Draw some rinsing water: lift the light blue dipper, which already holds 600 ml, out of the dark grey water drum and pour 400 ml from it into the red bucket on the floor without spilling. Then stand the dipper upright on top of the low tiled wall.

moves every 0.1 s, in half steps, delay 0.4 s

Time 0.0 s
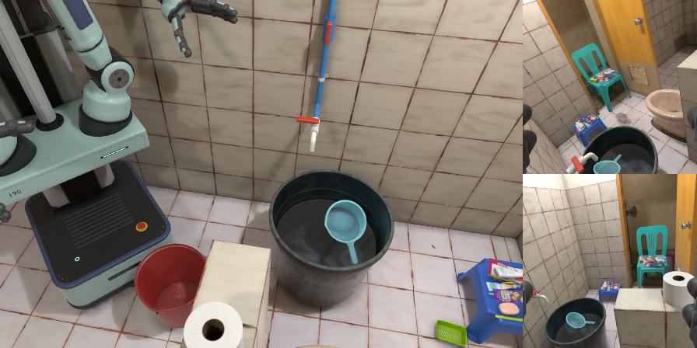C548 R387636374598519508504521402152t500408677i515590678m485590678e267587431 L464649524572530437430528434152t500592677i515409678m485409678e366583508

hold
L506502494502502499500t500496500i500504500m500504500
L516506484505506497500t500493500i500508500m500508500
L535514468509514495500t500490500i500510500m500510500
L553522451511520491500t500490500i500510500m500510500
L563530436514524488500t500491500i500510500m500510500e551490540
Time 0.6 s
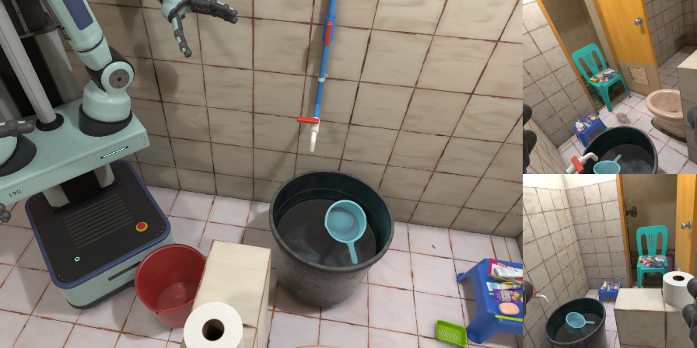C548 R387636374598519508504521402152t500408677i515590678m485590678e267587431 L464649524572530437430528434152t500592677i515410678m485410678e366583508

L567536427516526484500t500493500i500510500m500510500e561492541
L567538420516526484500t500494500i500510500m500510500e564494544
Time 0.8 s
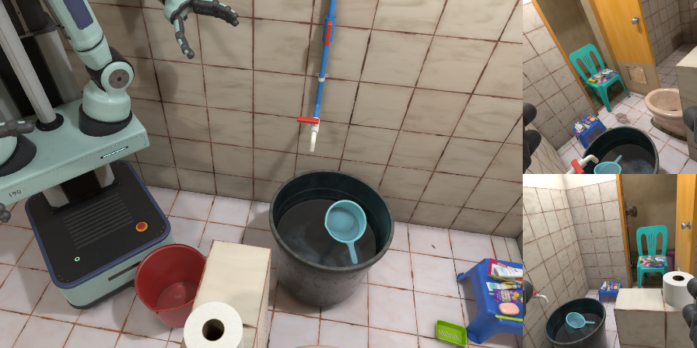C548 R387636374598519508504521402152t500408677i515590678m485590678e267587431 L466650522570530435429531437148t500586677i515416678m485416678e367583509

L568538417515524482500t500494500i500511500m500511500e565498545
L565538416516520479500t500493500i500511500m500511500e567502544
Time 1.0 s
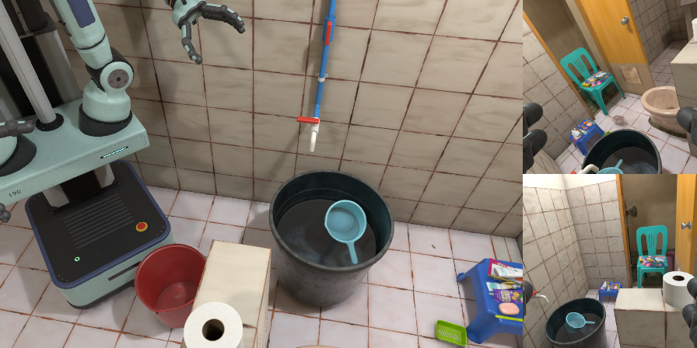C548 R387636374598519508504521402152t500408677i515590678m485590678e267587431 L472653516565531431425536445134t500580677i515422678m485422678e371582513

L564540415516518479500t500493500i500511500m500511500e570506541
L565540416516514479500t500492500i500511500m500511500
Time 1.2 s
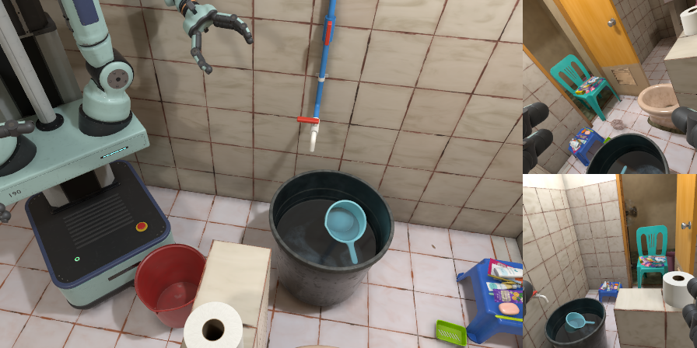C548 R387636374598519508504521402152t500408677i515590678m485590678e267587431 L479657507560532427422544455124t500575677i515429678m485429678e378581518

L565540416519512480500t500492500i500511500m500511500
L567540420520508482500t500491500i500511500m500511500
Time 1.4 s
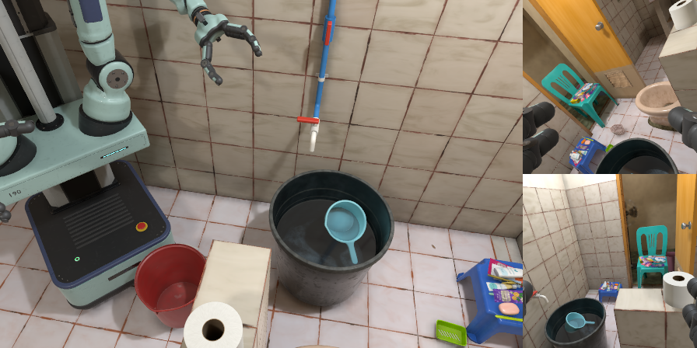C548 R387636374598519508504521402152t500408677i515590678m485590678e267587431 L487661499555532423422551465113t500571677i515435678m485435678e385580523

L570544425522504485500t500491500i500505500m500505500
L574550432525500491500t500491500i500505500m500505500
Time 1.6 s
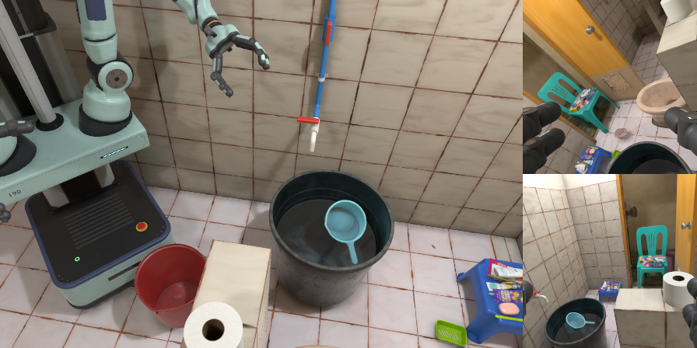C548 R387636374598519508504521402152t500408677i515590678m485590678e267587431 L493665489552532421424559473102t500567677i515442678m485442678e392581528

L575556438527498494500t500491500
L573562446527494498500t500491500i500503500m500503500
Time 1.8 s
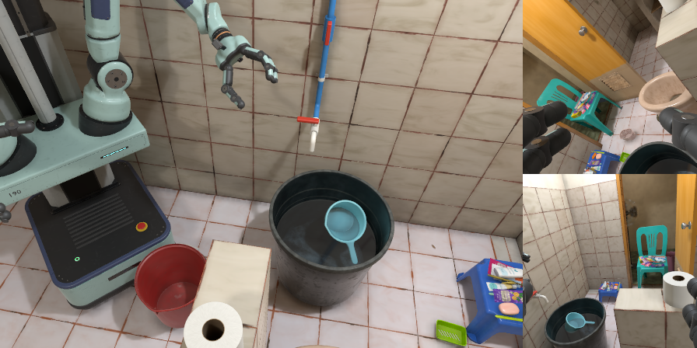C548 R387636374598519508504521402152t500408677i515590678m485590678e267587431 L500670481551534421427566481090t500562677i515449678m485449678e400582532

L571568459528492505500t500497499i500505499m500505499
L567574468530490508500i500501500m500501500
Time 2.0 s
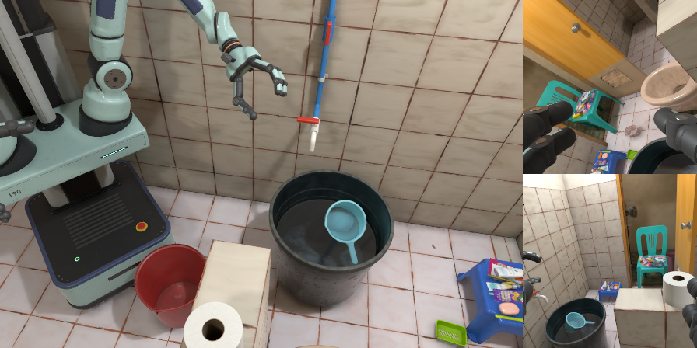C548 R387636374598519508504521402152t500408677i515590678m485590678e267587431 L508675473552538423430570487081t500556677i515452678m485452678e408585536

L565578477529490511500t500498500
L558580485528490512500
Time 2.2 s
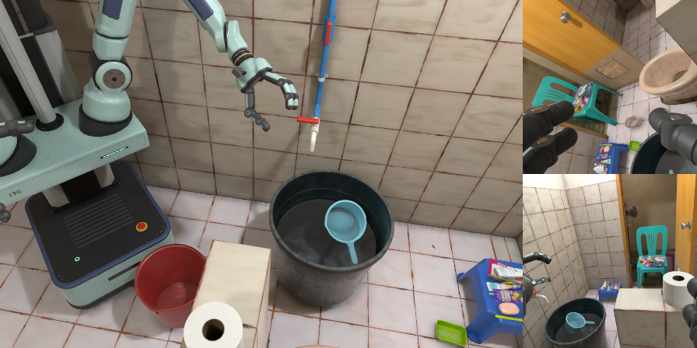C548 R387636374598519508504521402152t500408677i515590678m485590678e267587431 L516681466553544427431572494073t500551677i515454678m485454678e417588540

L549576493527490510500
L541570495525492511500t500499500
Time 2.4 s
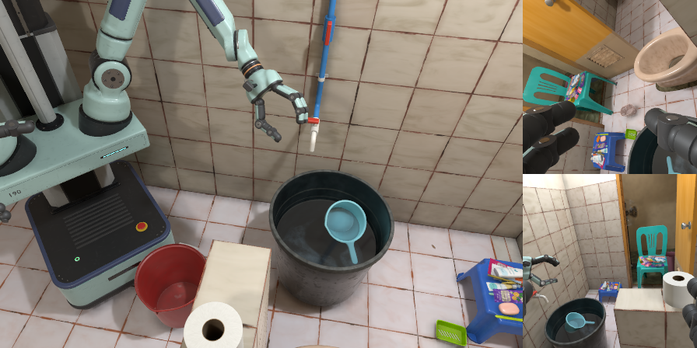C548 R387636374598519508504521402152t500408677i515590678m485590678e267587431 L524689463553552433430571499068t500548677i515457678m485457678e427593543

L545576497526492513500e562544467
L551590505529490514500e566554458
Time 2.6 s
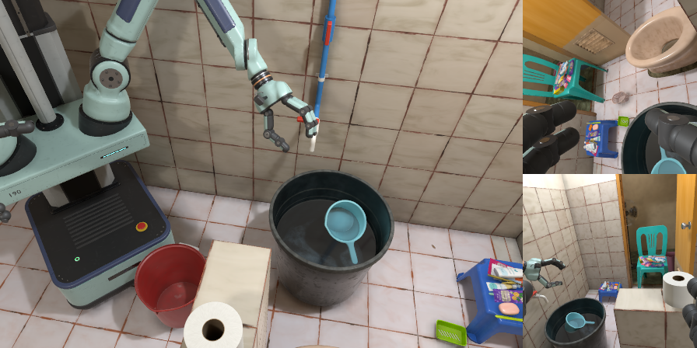C548 R387636374598519508504521402152t500408677i515590678m485590678e267587431 L530698460553561441427568504068t500547677i515456678m485456678e436598544

L549596504530490513500
L546598508532490512500
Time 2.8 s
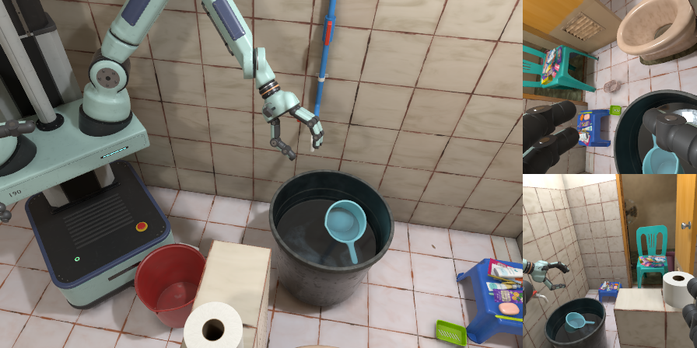C548 R387636374598519508504521402152t500408677i515590678m485590678e267587431 L535705459552567448424565508067t500546677i515456678m485456678e443603541

L546600513531490510500
L547602517531488510500
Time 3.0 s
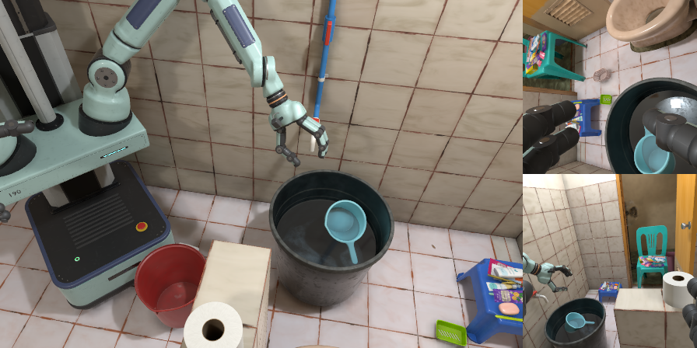C548 R387636374598519508504521402152t500408677i515590678m485590678e267587431 L540715459550575456421560512067t500546677i515456678m485456678e450608539

L544602521532488507500
L542600522533490504500
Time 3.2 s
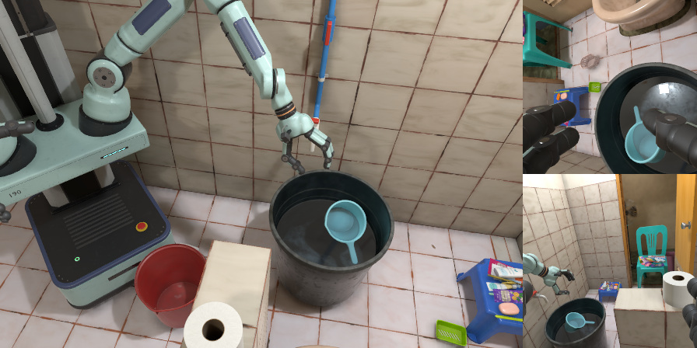C548 R387636374598519508504521402152t500408677i515590678m485590678e267587431 L544725460547581466417554515067t500546677i515456678m485456678e457615534

L543600526533490502500
L545600530532490500500
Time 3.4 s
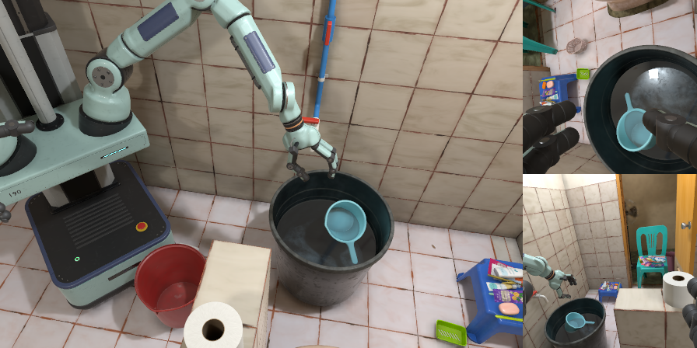C548 R387636374598519508504521402152t500408677i515590678m485590678e267587431 L549736462544587477415549518067t500546677i515456678m485456678e464622529

L544600532531490498500
L543598535532490495500
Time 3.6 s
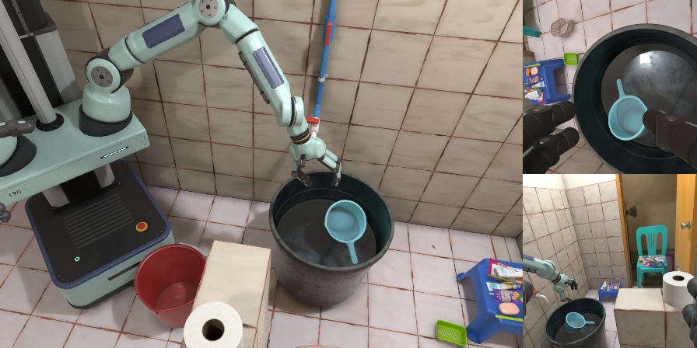C548 R387636374598519508504521402152t500408677i515590678m485590678e267587431 L554747464542590489412544520067t500546677i515456678m485456678e470631523

L542592536533492493500
L537584536531492489500
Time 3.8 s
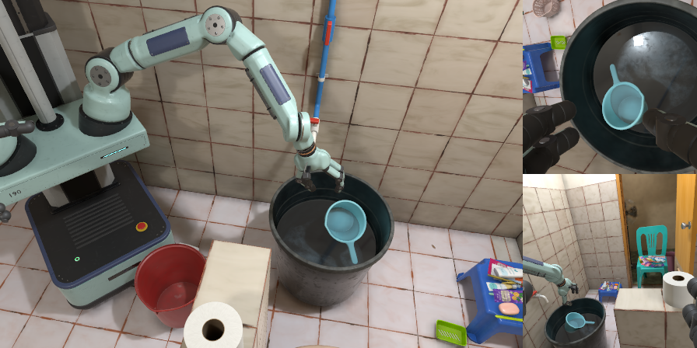C548 R387636374598519508504521402152t500408677i515590678m485590678e267587431 L558758467541591501411540522067t500546677i515456678m485456678e474640516

L530568529524494489500
L521548520516498491500
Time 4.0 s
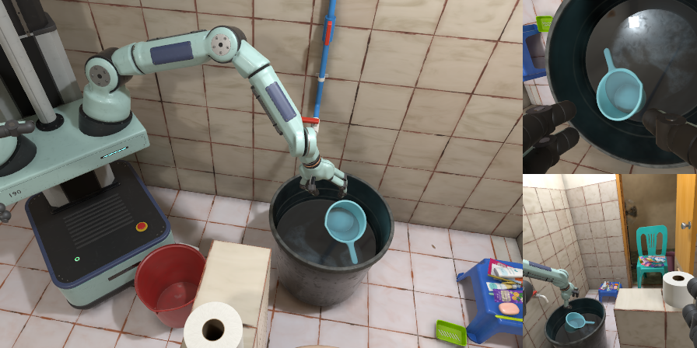C548 R387636374598519508504521402152t500408677i515590678m485590678e267587431 L563769471541590512410537523067t500546677i515456678m485456678e478651510

L514524513510500494500
L506508506
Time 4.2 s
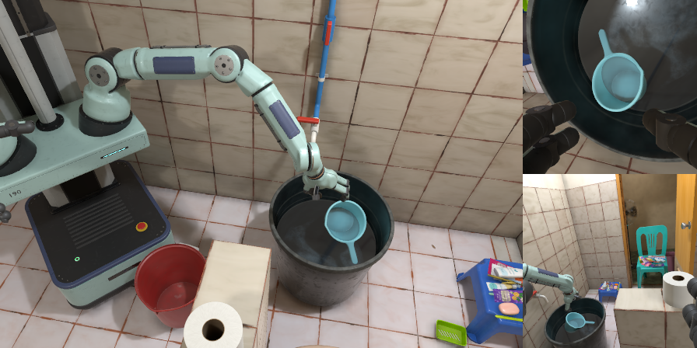C548 R387636374598519508504521402152t500408677i515590678m485590678e267587431 L567778475542588524410536525067t500546677i515456678m485456678e479662503

hold
hold
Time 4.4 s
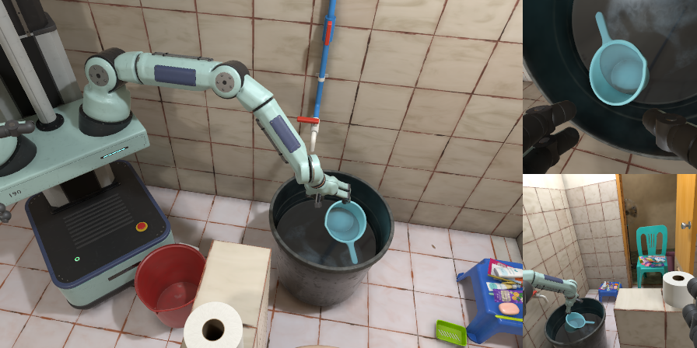C548 R387636374598519508504521402152t500408677i515590678m485590678e267587431 L569785478544584531411537526067t500546677i515456678m485456678e480672498

hold
R500504500 L500506500
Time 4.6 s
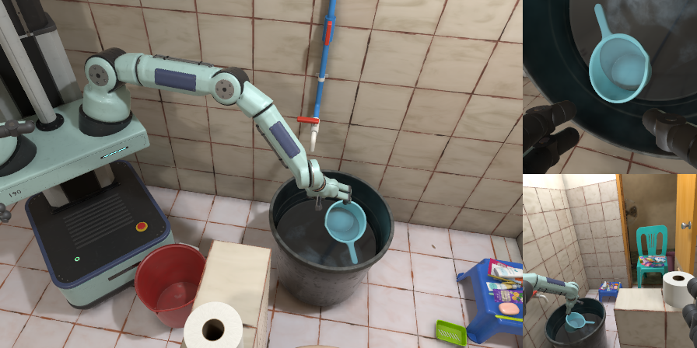C548 R387636374598519508504521402152t500408677i515590678m485590678e267587431 L571787479545583534411538527067t500546677i515456678m485456678e480676496

R500514500e500514500 L500516500e500514496
R500530500e500532500 L500530500e498530497
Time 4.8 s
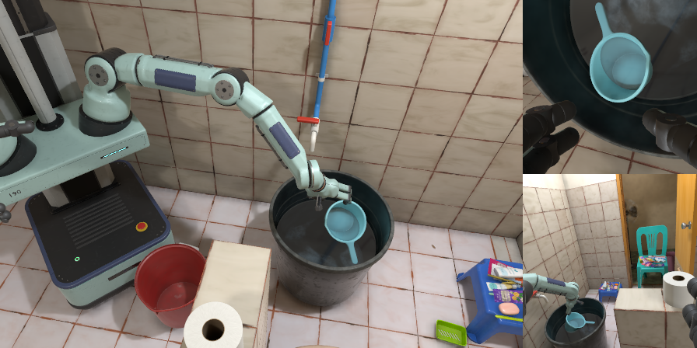C548 R387636374598519508504521402152t500408677i515590678m485590678e267587431 L571787479546582534412538527067t500546677i515456678m485456678e479677496

R500544500e500544500 L500544500e499542498
R500552500e501544497 L500552500e499552498
R500552500e502542496 L500552500e499552498
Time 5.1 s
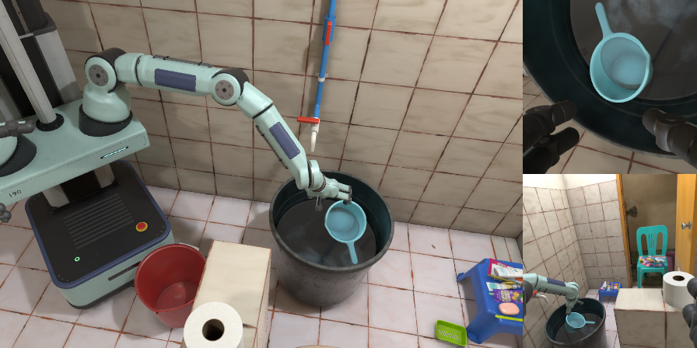C548 R387636374598519508504521402152t500408677i515590678m485590678e267587431 L571787479546582534412538527067t500546677i515456678m485456678e479677496

R500546500e502542499 L500544500e500544500
R498542501e500542500 L500540500e500542500
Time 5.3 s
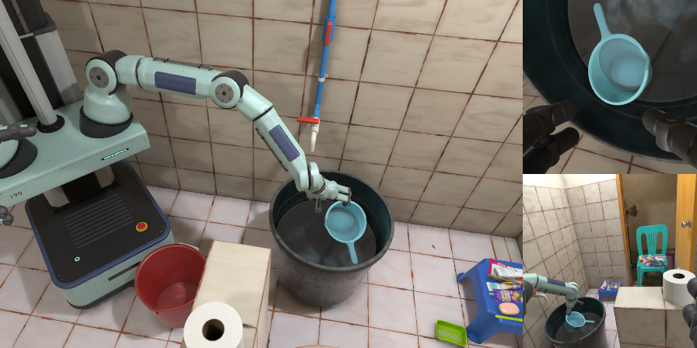C548 R387639374598519508504521402152t500408677i515590678m485590678e267590431 L571791479546582534412538527067t500546677i515456678m485456678e479680495

R498540501e498542501 L500540500e500542500
R500542500e500542500 L500542500e500542500
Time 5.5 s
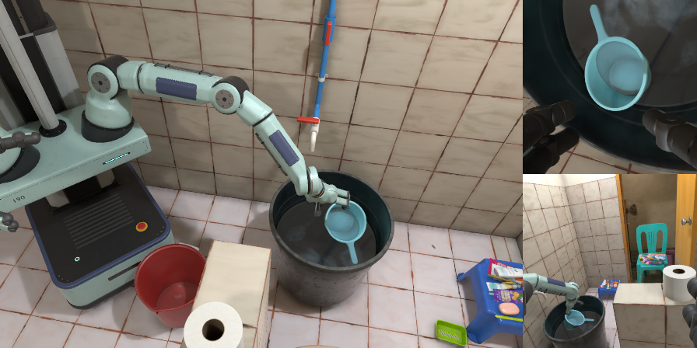C548 R387645374598519508504521402152t500408677i515590678m485590678e267595430 L571796479546582534412538527067t500546677i515456678m485456678e479686495

R500540500e500542500 L500540500e500540500
R500538500e498542501 L500538500e500540500
